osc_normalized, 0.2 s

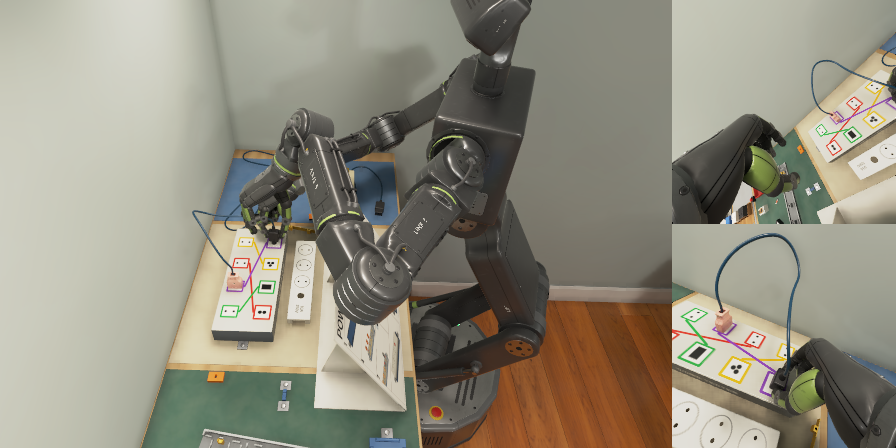R 461 178 875, -12 32 -94, 95 32 -1, 12, tips 15 29 124, 15 65 125, 6 45 62, -10 43 56, -22 42 51. L 348 379 1123, -16 18 -97, -94 -34 9, 29, tips 15 -16 124, 15 -77 125, 6 -44 74, -9 -41 66, -21 -39 59. Base. Camera -10 941 1768, 26 -67 -70, -93 -37 1

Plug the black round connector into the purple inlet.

[0.000, 0.000, 0.000, 0.000, 0.000, 0.000, 1.00, 0.000, 0.000, 0.000, 0.000, 0.000, 0.000, 0.000, 0.000, 0.000, 0.000, 0.000, 0.000, 0.000, 0.000, 0.000, 0.000, 0.000, 0.000, 0.000, 0.000, 0.000, 0.40, 0.000, 0.000, 0.000, 0.000, 0.000, 0.000, 0.000, 0.000, 0.000, 0.000, 0.000, 0.000, 0.000, 0.000, 0.000, 0.000, 0.000, 0.000]
